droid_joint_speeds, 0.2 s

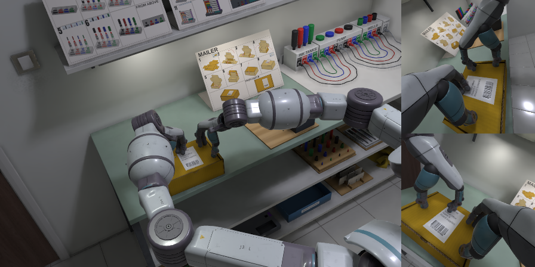R joints 124 6 -84 76 56 -71 69, 874 242 907, -1 17 -99, 99 13 2, 61, tips 21 18 153, 30 98 154, 5 99 154. L joints 128 51 -87 68 107 -69 -36, 898 369 909, -7 7 -100, -63 77 10, 59, tips 21 -18 153, 30 -97 155, 6 -97 154. Torso joints 285. Base. Camera -107 655 1879, 71 -28 -64, -45 -88 -11

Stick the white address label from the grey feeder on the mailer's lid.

[0.00, 0.00, 0.00, 0.00, 0.00, 0.00, 0.00, 0.47, 0.000, 0.000, 0.000, 0.000, 0.000, 0.000, 0.002, -0.006, 0.003, 0.00, 0.00, 0.00, 0.00, 0.00, 0.00, 0.00, 0.48, 0.000, 0.000, 0.000, -0.001, -0.011, -0.002, 0.001, -0.005, 0.001, 0.000, 0.000, 0.000, 0.00]
